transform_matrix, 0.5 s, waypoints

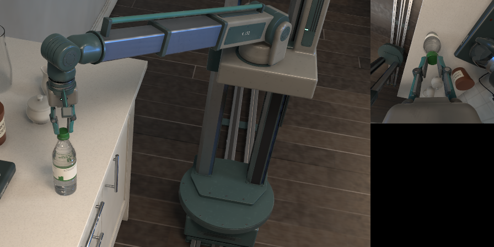R 765 -492 231, 1 -1 -100, 45 -89 1, 24. Camera 1866 -104 1220, -77 -5 -64, -15 98 10
matrix: 0.891 0.454 0.006 0.765 0.454 -0.891 -0.006 -0.492 0.002 0.008 -1.000 0.231; gripper: 0.024

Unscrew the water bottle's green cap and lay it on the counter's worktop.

matrix: 0.749 0.662 -0.004 0.766 0.662 -0.749 0.001 -0.493 -0.002 -0.003 -1.000 0.215; gripper: 0.022
